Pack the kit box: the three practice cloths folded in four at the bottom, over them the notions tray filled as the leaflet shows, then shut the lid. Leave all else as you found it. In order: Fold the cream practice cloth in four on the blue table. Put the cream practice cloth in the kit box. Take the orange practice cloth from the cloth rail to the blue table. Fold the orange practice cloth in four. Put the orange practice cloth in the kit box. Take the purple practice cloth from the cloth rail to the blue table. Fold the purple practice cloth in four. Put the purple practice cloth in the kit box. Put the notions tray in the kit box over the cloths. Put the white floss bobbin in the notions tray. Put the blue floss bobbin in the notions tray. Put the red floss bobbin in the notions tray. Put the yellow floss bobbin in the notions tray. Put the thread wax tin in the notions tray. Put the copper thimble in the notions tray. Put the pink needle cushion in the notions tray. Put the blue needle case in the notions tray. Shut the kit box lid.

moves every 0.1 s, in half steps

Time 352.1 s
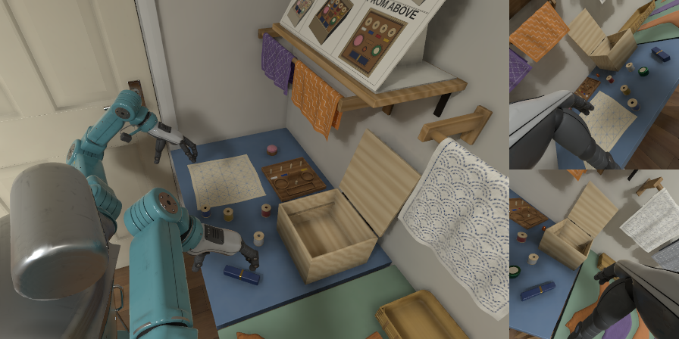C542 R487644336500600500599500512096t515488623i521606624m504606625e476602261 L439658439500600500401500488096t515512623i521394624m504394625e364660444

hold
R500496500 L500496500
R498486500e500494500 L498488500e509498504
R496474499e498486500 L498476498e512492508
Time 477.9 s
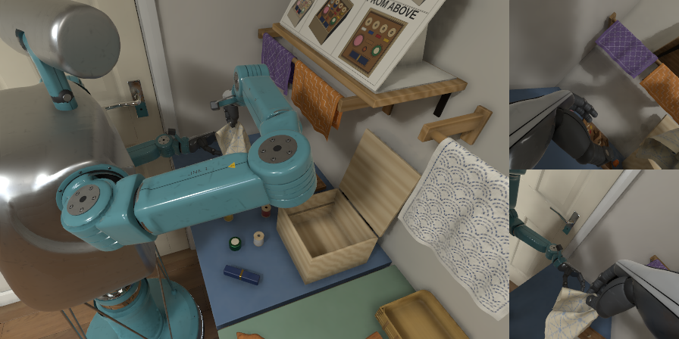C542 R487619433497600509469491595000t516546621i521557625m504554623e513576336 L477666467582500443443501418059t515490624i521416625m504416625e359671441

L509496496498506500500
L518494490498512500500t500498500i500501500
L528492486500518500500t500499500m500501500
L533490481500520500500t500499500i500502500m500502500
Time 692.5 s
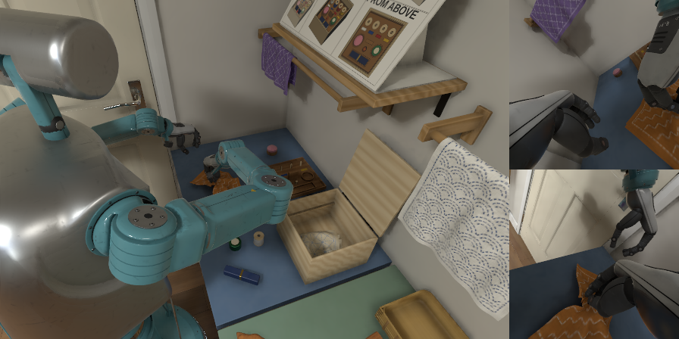C542 R467690449500600501439499579000t513548621i523555624m504557625e511625367 L444675477512598513435518426029t515475624i521431625m504431625e351650448

R500486502
hold
hold
hold
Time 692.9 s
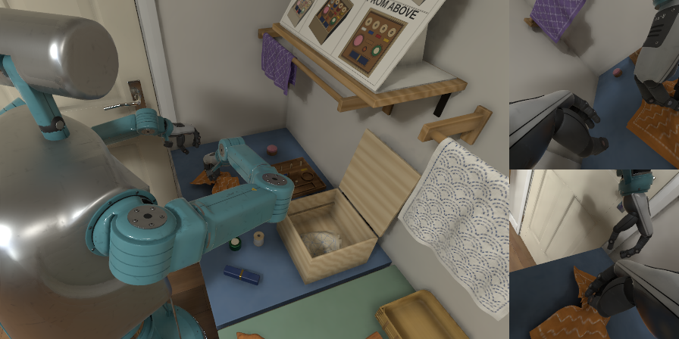C542 R467688449500600501439499579000t513548620i523555624m504557625e512624367 L444675477512598513435518426029t515475624i521431625m504431625e351650448

R500506500t506523488i497481491m501488495
R502512500498500500500t504510496i498490496m501494497
R503512503t502488502i499505500m500504499
R508510507t502487504i499503501m500501500
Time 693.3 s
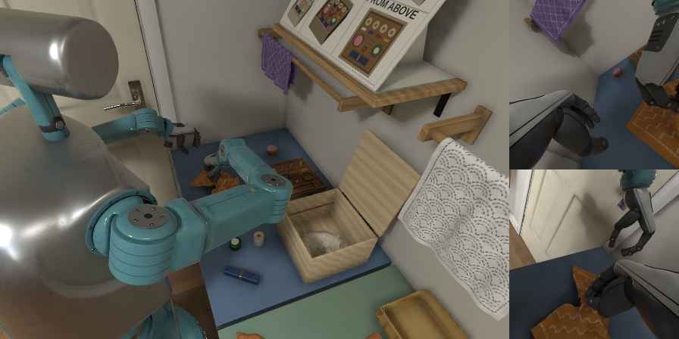C542 R468690449500600500439500579000t514543622i522557624m504559624e511625367 L444675477512598513435518426029t515475624i521431625m504431625e351650448

R510502508t503480504i499509501m500507501
R515496511t501490502i499505501m500503501
R517492515t500491500i500508500m500507500
R520496516t500500499i500501500m500501500
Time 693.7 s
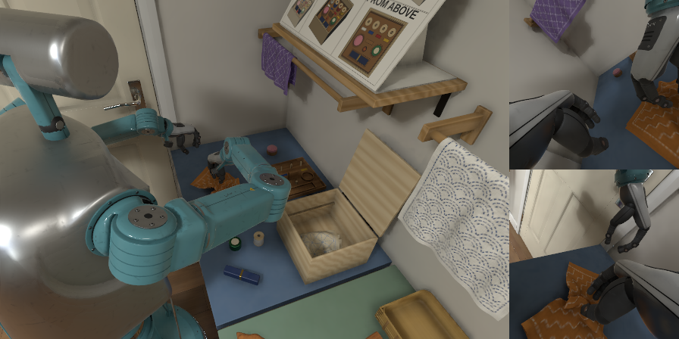C542 R471689452500600500439500579022t515528624i521565626m504565625e510625368 L444675477512598513435518426029t515475624i521431625m504431625e351650448

R520498516t500495500i500505500m500505500
R517498515t500498500i500501500m500502500
R513498514t500493500i500507500m500507500
R510500510t500489500i500511500m500511500
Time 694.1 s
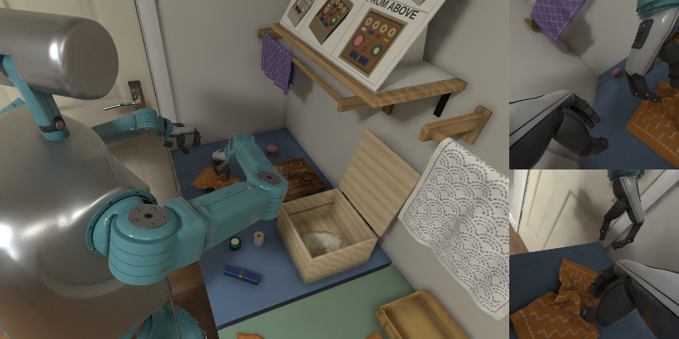C542 R474689455500600500439500579032t515524624i521570626m504570626e508625370 L444675477512598513435518426029t515475624i521431625m504431625e351650448

Rt500484500i500515500m500515500
Rt500483500i500517500m500517500
Rt500485500i500515500m500515500
hold
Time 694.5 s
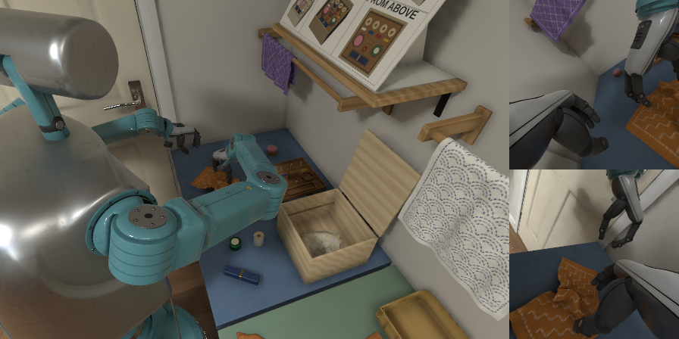C542 R475689455500600500439500579071t515504625i521591626m504590626e508625370 L444675477512598513435518426029t515475624i521431625m504431625e351650448

hold
hold
R496502499500496500500i500499500m500499500
R491504498500494500500t500501500m500498500
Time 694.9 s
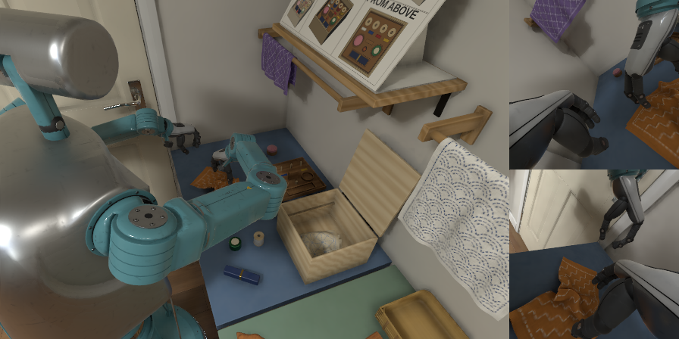C542 R474689455500600500437500578076t515501624i521592626m504592626e508625370 L444675477512598513435518426029t515475624i521431625m504431625e351650448

R487508497500490500500t500504501i500499500m500499500
R485512497500488500500t500512500i500495500m500497499
R485516497500488500500t500500499i500501500m500500499
R487520497500490500500t500508500i500495500m500496500
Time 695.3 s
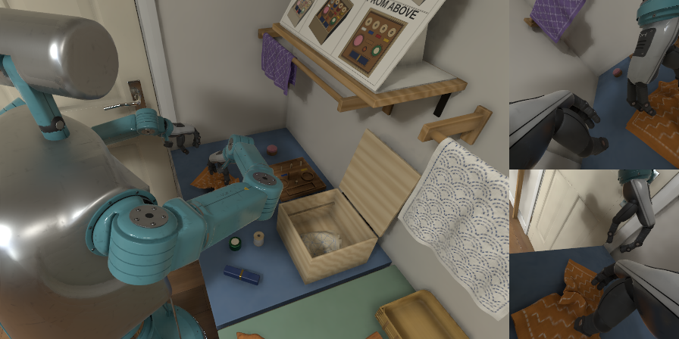C542 R471692454500600500431500573068t515507624i521590626m504590625e505627371 L444675477512598513435518426029t515475624i521431625m504431625e351650448

R491522498500492500500t500497500i500499500m500499501
R494520499500494500500t500502500i500500499m500498500
R496516501t500503500i500497500m500495500
R498512500502498500500t500503500i500496500
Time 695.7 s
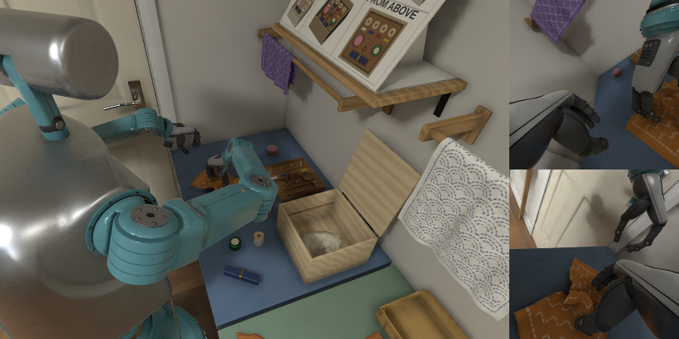C542 R470696454500600500429500570061t515510625i521587626m504586625e503629372 L444675477512598513435518426029t515475624i521431625m504431625e351650448

R500506500t500503500i500495500m500495500
Ri500496500m500497500
Rt500503500i500498500m500499500
Rt501513498i500493499m500496499
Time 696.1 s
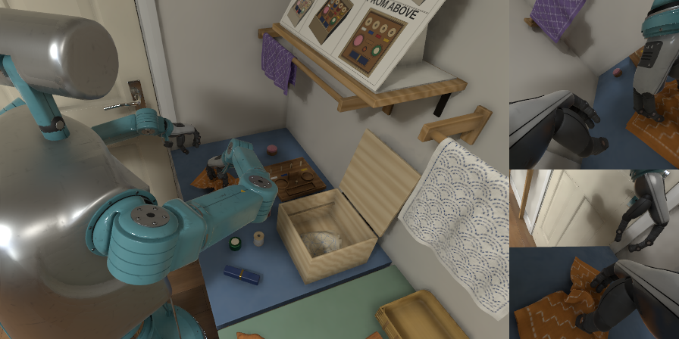C542 R470696454500600501429499570053t515514625i521582626m504582625e503630372 L444675477512598513435518426029t515475624i521431625m504431625e351650448

Rt500502500i500498500m500499500
Rt500496500i500501500
hold
Ri500501500
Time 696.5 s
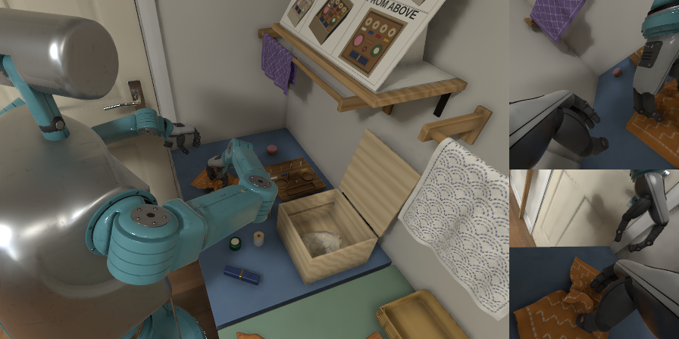C542 R470696454500600501429500570053t515513624i521581625m504581625e503630372 L444675477512598513435518426029t515475624i521431625m504431625e351650448

R500502500
R500506500
R500508500
R500508500
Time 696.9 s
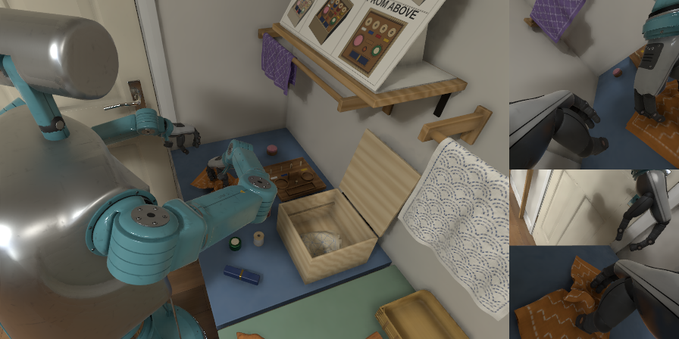C542 R470697454500600501429499570054t515512624i521581625m504581625e502630372 L444675477512598513435518426029t515475624i521431625m504431625e351650448

R500506500
R500508500
Rm500501500
hold
Rt499501500
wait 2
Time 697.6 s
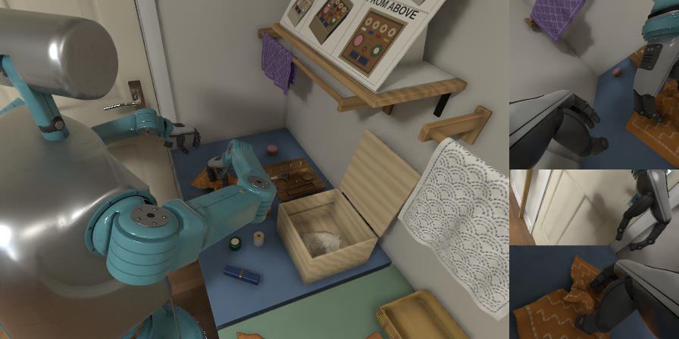C542 R470697454500600501429500570054t515511624i521581625m504581625e502630372 L444675477512598513435518426029t515475624i521431625m504431625e351650448

Rt499504500i500498500m500499500
Rt500512499i500493499m500497499
Rt501523497i500486498m500493499
Rt502529494i500482497m500490498
Rt502521495m500491499
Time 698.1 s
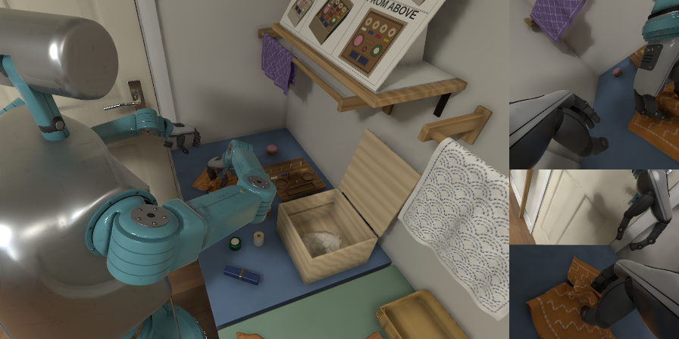C542 R470698454500600501429500570024t516531622i521568623m504574624e502630372 L444675477512598513435518426029t515475624i521431625m504431625e351650448

Rt500507499i500494499m500493500
R502506498t499496502i500499501
Rt499493503i500501501m500498501
R502506498498500498500t499494503i500502502
